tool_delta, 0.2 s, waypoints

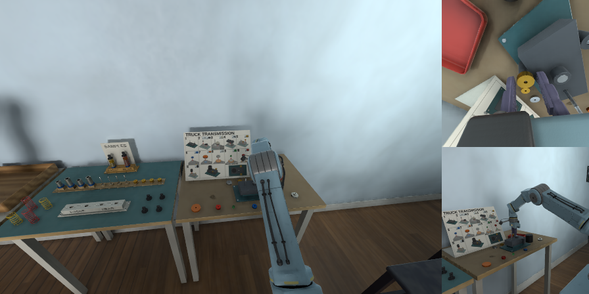R 210 611 719, 0 100 0, -28 0 -96, 33. Camera 1488, 0 51 86, 100 0 0

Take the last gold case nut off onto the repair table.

R506501500500500542500
